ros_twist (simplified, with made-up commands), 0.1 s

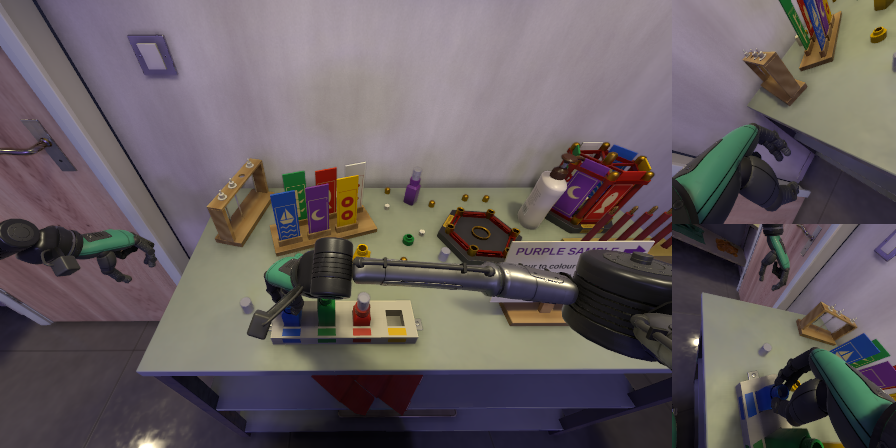R 377 89 892, 0 -1 -100, 69 72 -1, 14, tips 16 32 125, 24 61 125, 6 62 125, -10 43 56, -22 42 51. L 487 455 852, 0 0 -100, -88 48 0, 38, tips 15 -20 124, 24 -73 126, 6 -73 125, -10 -40 66, -21 -39 60. Base. Head 0 40. Camera 114 0 1362, 72 0 -70, 0 -100 0

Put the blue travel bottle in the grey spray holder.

right_twist: {linear: {x: 0.000, y: 0.002, z: 0.011}, angular: {x: 0.00, y: 0.00, z: 0.00}}
right_gripper: {position: 0.013}
right_thumb: {thumb_x: 0.000, thumb_y: -0.051, thumb_z: 0.010}
right_index: {index_x: 0.001, index_y: 0.030, index_z: 0.010}
right_middle: {middle_x: 0.000, middle_y: 0.031, middle_z: 0.010}
right_ring: {ring_x: 0.000, ring_y: 0.000, ring_z: 0.000}
right_little: {little_x: 0.000, little_y: 0.000, little_z: 0.000}
left_twist: {linear: {x: 0.079, y: -0.091, z: 0.124}, angular: {x: -0.01, y: 0.02, z: 0.63}}
left_gripper: {position: 0.029}
left_thumb: {thumb_x: 0.000, thumb_y: 0.000, thumb_z: 0.000}
left_index: {index_x: 0.000, index_y: 0.000, index_z: 0.000}
left_middle: {middle_x: 0.000, middle_y: 0.000, middle_z: 0.000}
left_ring: {ring_x: 0.000, ring_y: 0.000, ring_z: 0.000}
left_little: {little_x: 0.000, little_y: 0.000, little_z: 0.000}
cmd_vel: {linear: {x: 0.000, y: 0.000}, angular: {z: 0.00}}
head: {pan: 0.00, tilt: 0.00}
